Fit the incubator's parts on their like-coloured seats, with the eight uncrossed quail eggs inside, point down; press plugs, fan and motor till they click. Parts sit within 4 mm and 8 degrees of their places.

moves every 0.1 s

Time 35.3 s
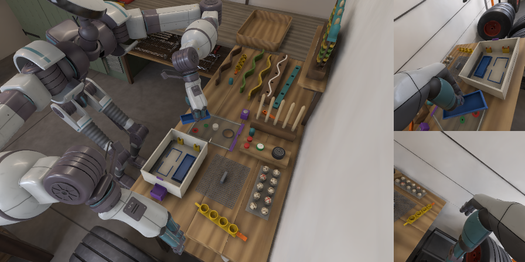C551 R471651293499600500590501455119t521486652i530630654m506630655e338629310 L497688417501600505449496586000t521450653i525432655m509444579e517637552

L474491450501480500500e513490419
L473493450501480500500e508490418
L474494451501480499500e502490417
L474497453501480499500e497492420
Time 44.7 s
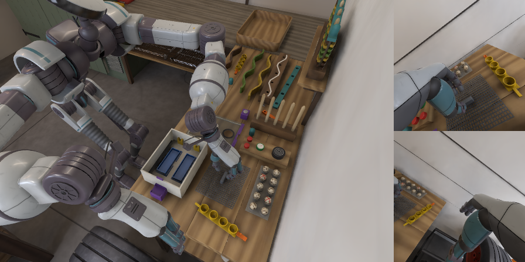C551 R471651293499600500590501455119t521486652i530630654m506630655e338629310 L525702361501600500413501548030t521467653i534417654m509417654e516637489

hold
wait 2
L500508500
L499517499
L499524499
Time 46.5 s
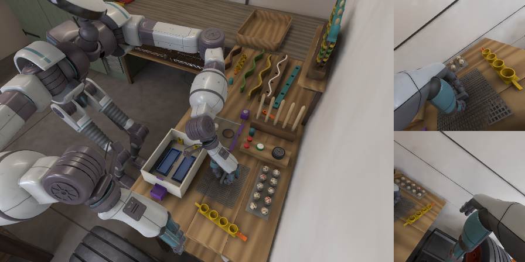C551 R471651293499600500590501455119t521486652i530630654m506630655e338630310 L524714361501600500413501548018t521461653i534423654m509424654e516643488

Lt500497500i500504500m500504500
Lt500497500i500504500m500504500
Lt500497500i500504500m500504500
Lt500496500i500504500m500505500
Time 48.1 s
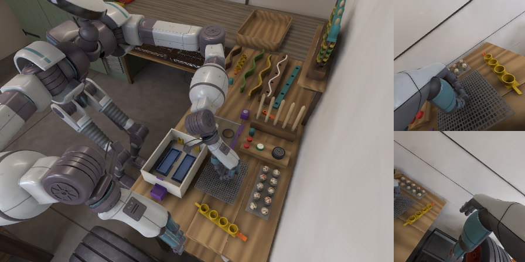C551 R471651293499600500590501455119t521486652i530630654m506630655e338630310 L524706361501600500413501548006t521456653i533429654m508430654e516640489

hold
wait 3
L500487499e499490498
L499473498e499482498
L494457498500500499500e499475499
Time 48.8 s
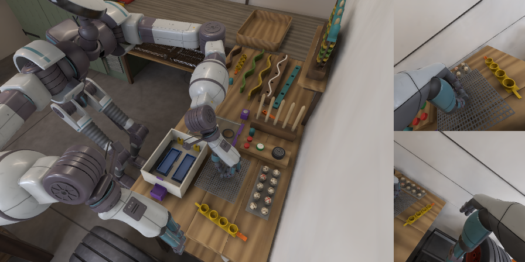C551 R472651293499600500590501455119t521486652i530630654m506630655e338629310 L524699360501600500412501548006t521456653i533429654m508430654e516636489

L484455502e499475500
L471460507e499477501
L458474513501500499500e499481502
L449488517e500490503
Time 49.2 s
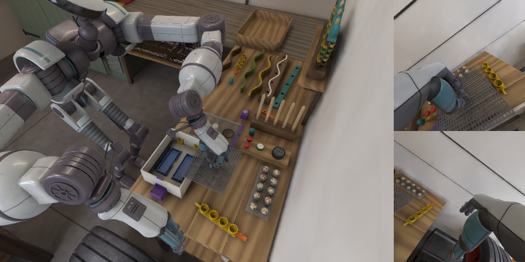C551 R471651293499600500590501455119t521486652i530630654m506630655e338629310 L511685364503600500413502549006t521456653i533429654m508430654e516627489

L446493518e500492502
L444498519501500500500e499495498
L445499519e498494495
L447502518501500500500e497497491
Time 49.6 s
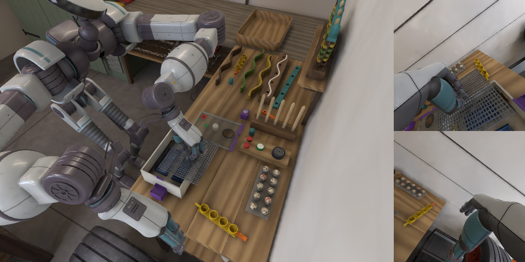C551 R471651293499600500590501455119t521486652i530630654m506630655e338629310 L489684372504600500413503549006t521456653i533429654m508430654e515624489

L453506517501500500500e497501490
L466509512e498502492
L480510507
L491511503
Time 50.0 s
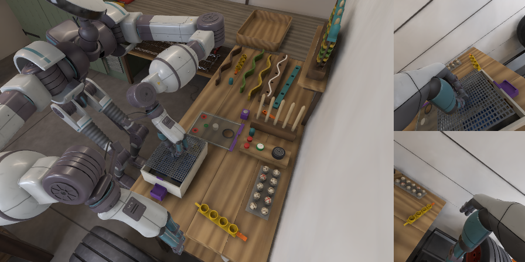C551 R471651293499600500590501455119t521486652i530630654m506630655e338630310 L476687376504600500413503549006t521456653i533429654m508430654e515625486

L496506500
L499503500
hold
Lt501480493i499510497m500510495
hold
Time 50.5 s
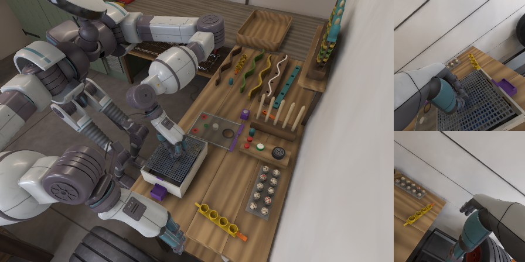C551 R471651293499600500590501455119t521486652i530630654m506630655e338630310 L476688376504600501413503549006t521456653i533429654m508430654e515626485

hold
L500504501
L499508502499500500500
L499510502
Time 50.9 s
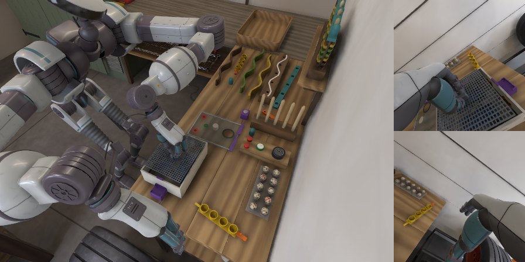C551 R471651293499600500590501455119t521486652i530630654m506630655e338630310 L476690376504600500413503549006t521456653i534429654m509430654e515627486

L500509501
L500512500
L500515500
L500518500e500508499
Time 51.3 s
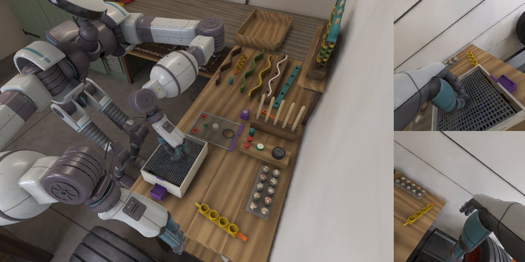C551 R471651293499600500590501455119t521486652i530630654m506630655e338630310 L476695377504600500413503549006t521456652i534429654m509429654e515631486

L500520500e500508499
L500518500e500509499
L499516500e501510500
L500512500e500507499
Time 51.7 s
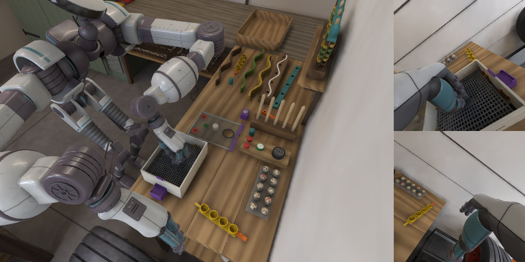C551 R471651293499600500590501455119t521486652i530630654m506630655e338629310 L476702377504600500413503549006t521456652i534429654m509429654e515634485

L500511500e501506501
L500507500e500505500
L499505500e501503501
Le500501500
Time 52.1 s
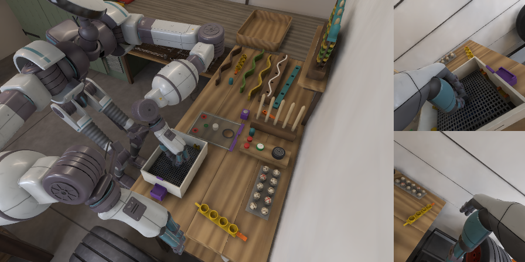C551 R471651293499600500590501455119t521486652i530630654m506630655e338629310 L476706377504600500413503549006t521456652i534429654m509429654e515636485

hold
hold
hold
hold
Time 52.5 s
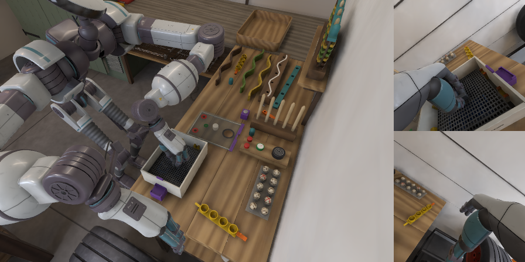C551 R471651293499600500590501455119t521486652i530630654m506630655e338629310 L475706377504600500413503549006t521456652i534429654m509430654e515636485

L500499500
L500497500499500500500
L500497500
L500498500499500499500
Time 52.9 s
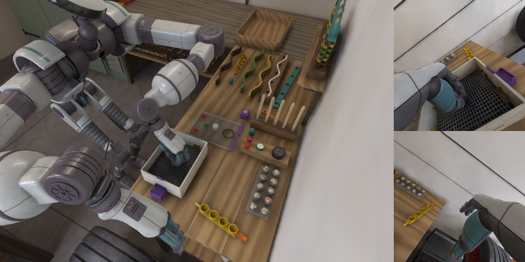C551 R471651293499600500590501455119t521486652i530630654m506630655e338629310 L475705377504600499413504548006t521456653i534429654m509430654e515636485

hold
L500499500499500499500
L500499500499500499500
hold
